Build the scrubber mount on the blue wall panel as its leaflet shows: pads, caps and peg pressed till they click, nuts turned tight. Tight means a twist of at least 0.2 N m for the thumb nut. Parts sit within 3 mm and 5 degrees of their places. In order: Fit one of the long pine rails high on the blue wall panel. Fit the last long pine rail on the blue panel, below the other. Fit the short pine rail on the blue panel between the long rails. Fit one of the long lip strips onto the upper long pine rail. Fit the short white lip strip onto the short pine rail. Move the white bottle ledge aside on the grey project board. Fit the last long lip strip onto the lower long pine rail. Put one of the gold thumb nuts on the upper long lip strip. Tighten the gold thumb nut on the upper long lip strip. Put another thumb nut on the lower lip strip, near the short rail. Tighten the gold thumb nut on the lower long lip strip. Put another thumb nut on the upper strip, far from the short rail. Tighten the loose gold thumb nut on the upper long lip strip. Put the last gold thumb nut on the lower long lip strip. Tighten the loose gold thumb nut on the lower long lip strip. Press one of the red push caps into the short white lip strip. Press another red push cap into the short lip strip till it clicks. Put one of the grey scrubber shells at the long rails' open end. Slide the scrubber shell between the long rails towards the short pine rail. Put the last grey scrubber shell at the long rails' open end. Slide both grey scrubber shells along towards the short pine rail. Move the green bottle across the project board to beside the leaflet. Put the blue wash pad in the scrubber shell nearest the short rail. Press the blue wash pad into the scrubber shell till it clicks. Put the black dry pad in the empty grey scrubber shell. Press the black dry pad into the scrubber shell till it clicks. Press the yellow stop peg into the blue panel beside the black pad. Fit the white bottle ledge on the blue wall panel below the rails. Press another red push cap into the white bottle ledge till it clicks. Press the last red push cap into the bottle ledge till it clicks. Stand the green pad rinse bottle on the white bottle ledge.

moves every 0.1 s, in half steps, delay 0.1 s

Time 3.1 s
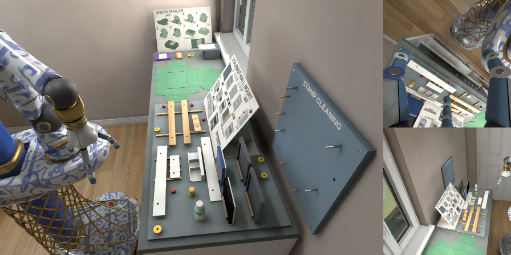C543 R413646374500600500475500597142t500418647i571541647m429541647e346557413

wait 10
R500494500
R500480500e500482500
R500464500e500464500
R500456500e500454500
R500458500e502456499
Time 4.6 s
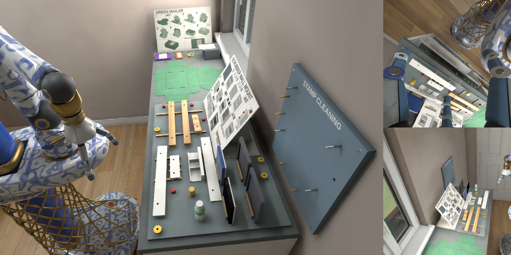C543 R413640374500600500475500597142t500418647i571541647m429541647e346551413

R500468500e503462500
hold
R500496500
hold
hold
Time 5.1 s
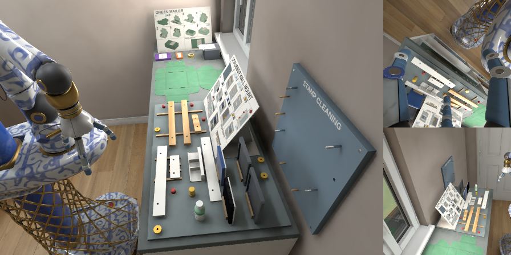C543 R413636374500600500475500597142t500418647i571541647m429541647e346546413

hold
hold
B501494497
B502484493
B504473488
B506463483
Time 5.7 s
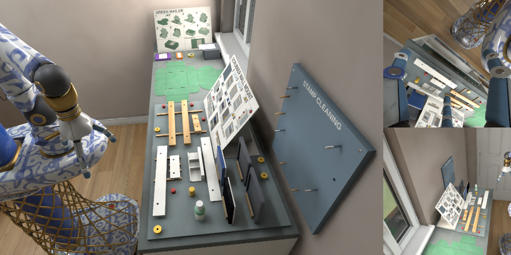C543 R414636370500600500476500597142t500418647i571541647m429541647e347547410

B507454478
B507449476
B507445475
B507445475
B507448476
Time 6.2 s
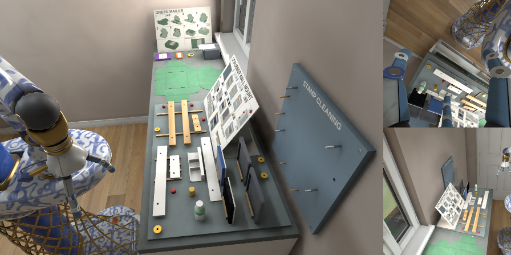C543 R419636336500600500485500599142t500418647i571541647m429541647e357546381

B507453478
B506459481
B504469485
B503479490
hold
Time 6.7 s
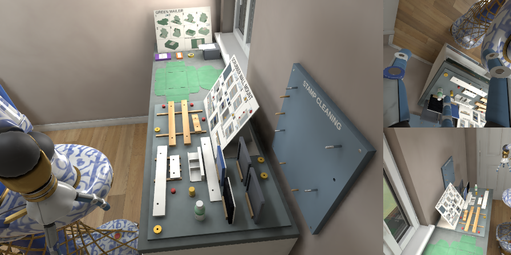C543 R421636313500600500492500600142t500418647i571541647m429541647e362546362

hold
hold
hold
hold
hold
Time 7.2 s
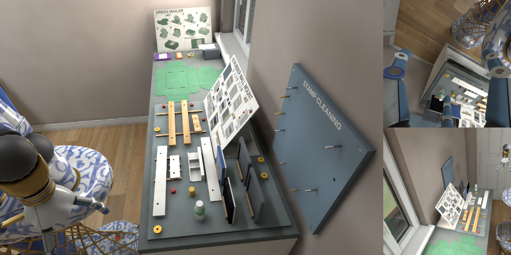C543 R421636312500600500492500600142t500418647i571541647m429541647e362546362

hold
hold
R501522504
R502546512
R510564534500504500500
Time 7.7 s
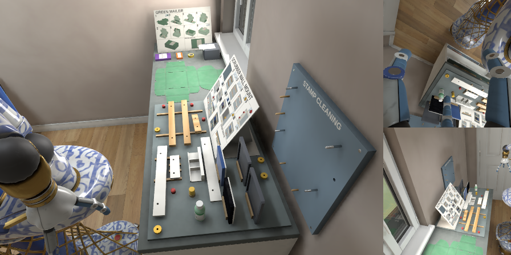C543 R421639313500600500492500600142t500418647i571541647m429541647e363546362

R517570561500506500500
R522558586500508500500
R523542597499510498500
R526526603499512498500
R528518609502512499500
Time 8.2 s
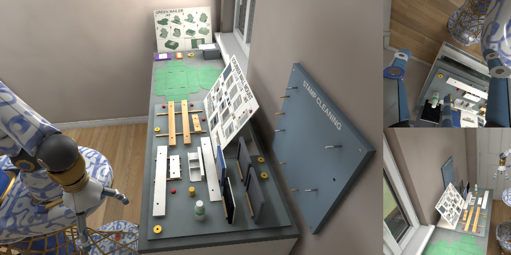C543 R426654333499600499499501600142t500418647i571541647m429541647e365546363

R529510611502512499500
R528506609502514499500
R529502611503516500500
R529500611504516499500
R531498610503518497500
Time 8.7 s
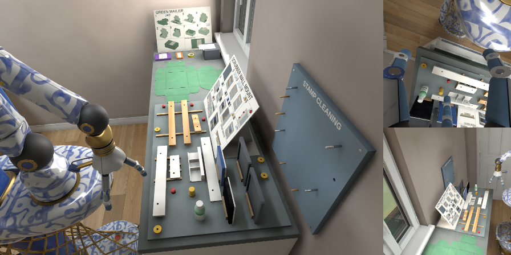C543 R435656364499600499513502599142t500418647i571541647m429541647e369546365

R528498609502520499500
R529496611503520500500
R530496612504522499500
R530496612504522499500
R529496611502524499500
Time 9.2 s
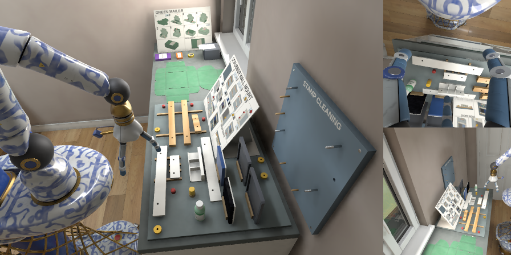C543 R441656390499600499530502595142t500418647i571541647m429541647e377546370

R531496610502526499500
R530496612503528497500
R529498611504530499500
R530500612503532500500
R532504614502534499500
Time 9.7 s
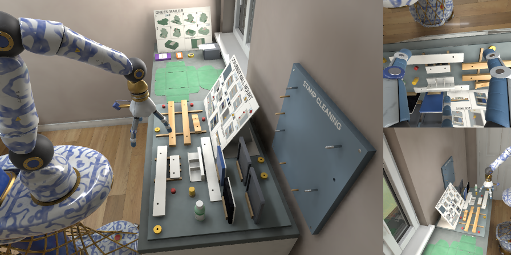C543 R449656419499600499553502585142t500418647i571541647m429541647e391548380

R532506611502536499500
R529508608503538497500
R528512604503538497500e535536567
R526516598502538499500
R524520592502540499500
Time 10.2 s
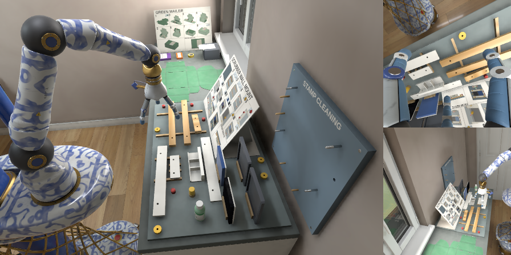C543 R457659450499600498580502560142t500418647i571541647m429541647e406559400

R523526582503540497500
R523532575503540497500
R519540567502540499500
R516550560502538499500
R514562545503538497500
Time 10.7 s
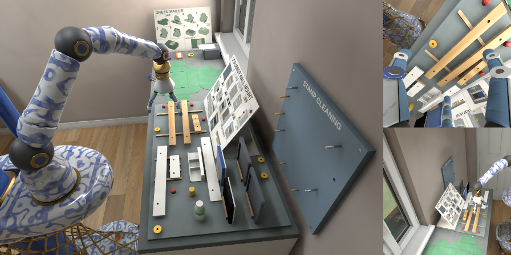C543 R462669469499600498596502527142t500418647i571541647m429541647e413572415

R511570532503536497500
R508566519502524499500
R504554507502512499500
R501530502
hold
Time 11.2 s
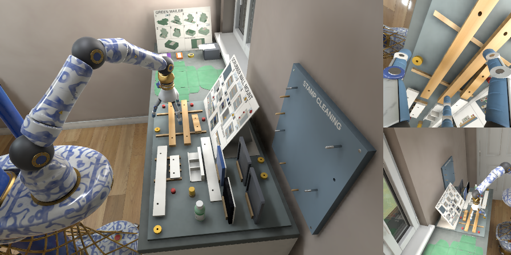C543 R463684474499600499600501508142t500418647i571541647m429541647e416580422

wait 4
R502498499
hold
hold
hold
Rt500497498i499499500m501499500
Rt500512504i496498501m504498501
hold
Rt500512504i496498501m504498501
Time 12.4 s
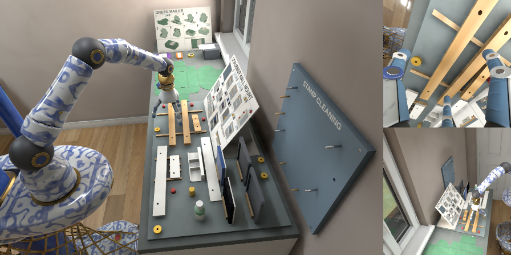C543 R464684474499600500600501509142t500419647i569540647m431540647e416580422

Rt500513503i496498501m504498501
Rt500513503i496498501
Rt500513503i497498501m503498501
Rt500513502i497498501m503498501
Rt500513501m503498500
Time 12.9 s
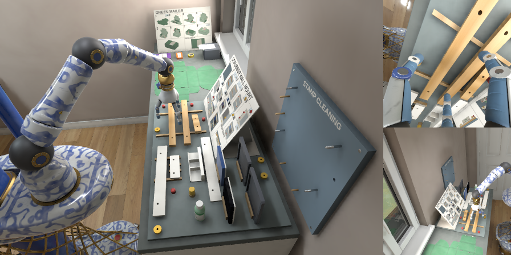C543 R464684474499600500600501509121t500443653i564537649m436537648e416580422

Rt500511501i498499500
Rt500509500m502499500
Rt500506500i499499500m503498500
Rt500496498i501501498m500500499
Ri498499500m503498500
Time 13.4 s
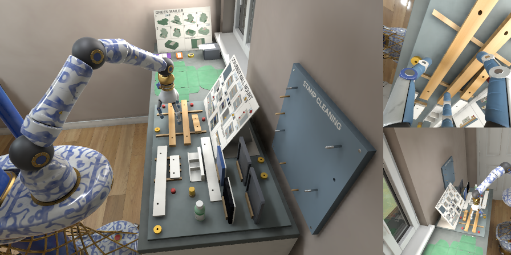C543 R464684474499600500600501509105t500458654i561535649m440534649e416580422

Rt500504499i497498500m503498500
Rt500510499i496497500m504498500
Rt500512499m504498500
Rt500507499i497498500m503498500
Rt500505499i496498500m503498500
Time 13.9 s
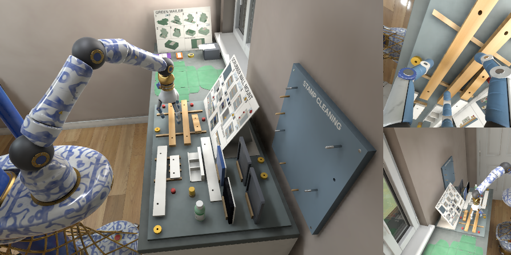C543 R464684474499600500600501509095t500464652i557533648m445532648e416580422

Rt500504498m503498500
Rt500504498i497498500
Rt500505498i497498500m503499500
Rt500505497m502499499
Rt500505497i497499499m502499499
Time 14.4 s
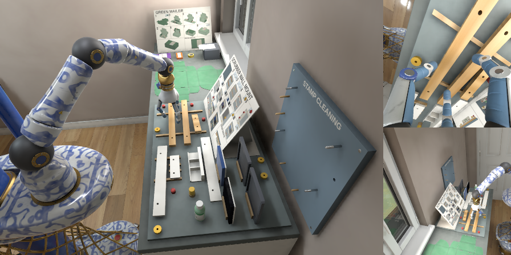C543 R464684474499600500600501509084t500470649i553530648m448530648e416580422

Rt500504498i498499499m502499499
Ri498499499m503498499
Ri497498499
hold
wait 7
R497518500
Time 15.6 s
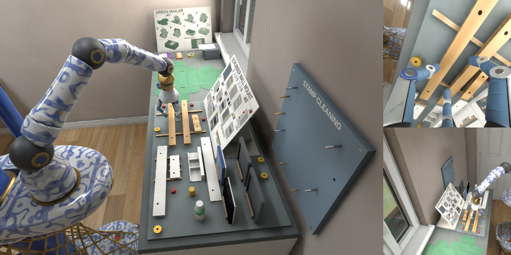C543 R464684474499600500600501509074t500475647i547527647m453527647e416580422

R496536501
R494542502
R497536503500502500500
R497528500
R500520500
